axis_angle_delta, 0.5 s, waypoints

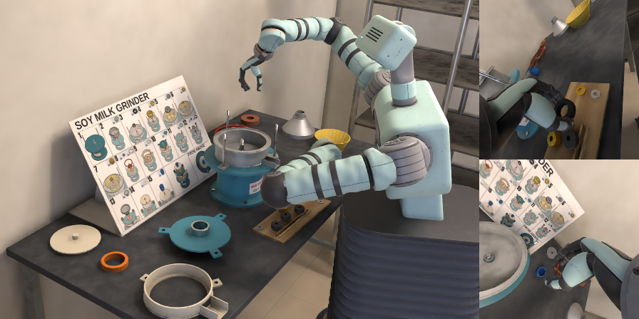R 523 -271 335, -20 3 -98, 88 -42 -20, 34, tips 12 16 105, 18 63 105, 3 62 105. L 309 -101 74, 0 0 -100, -47 88 0, 35, tips 13 -15 105, 18 -62 105, 3 -63 105. Base. Camera 362 1472 978, 10 -88 -46, -99 -13 5

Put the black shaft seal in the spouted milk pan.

right position: 0.0 0.0 0.0; rotation: -1.00 0.06 0.05 0.1; gripper: 3.3; thumb: 0.0 0.0 0.0; index: 0.0 0.1 0.0; middle: -0.1 0.1 0.0
left position: 11.6 1.5 13.8; rotation: 0.00 0.09 1.00 0.9; gripper: 2.0; thumb: 0.1 -0.7 0.0; index: 0.0 0.5 -0.1; middle: 0.0 0.1 0.0
base: 0.0 0.0 0.0
